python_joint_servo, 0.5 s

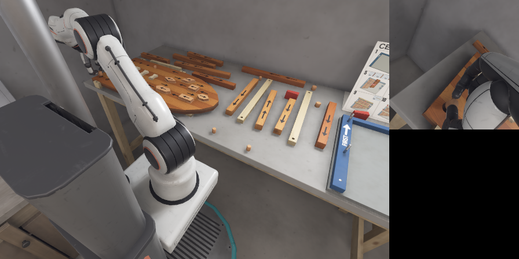R joints -77 43 60 -58 74 56, 333 720 919, 0 0 -100, 97 25 0, 6, tips 24 46 155, 26 82 156, 9 63 90, -14 60 80, -31 59 73. Torso joints 421. Base. Camera -196 -256 1409, 60 41 -69, 55 -83 -1
arm.servo_j([-1.349, 0.757, 1.055, -1.005, 1.284, 0.976])
arm.gripper.move(0.006)
arm.move_thumb(0.024, 0.046, 0.155)
arm.move_index(0.026, 0.082, 0.156)
arm.move_middle(0.009, 0.063, 0.090)
arm.move_ring(-0.014, 0.060, 0.080)
arm.move_little(-0.031, 0.059, 0.073)
torso.move(0.421)
base.move(0.000, 0.000, 0.000)

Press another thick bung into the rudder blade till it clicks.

arm.servo_j([-1.349, 0.762, 1.065, -1.003, 1.267, 0.992])
arm.gripper.move(0.000)
arm.move_thumb(0.024, 0.050, 0.153)
arm.move_index(0.026, 0.078, 0.155)
arm.move_ring(-0.014, 0.061, 0.080)
arm.move_little(-0.030, 0.058, 0.074)
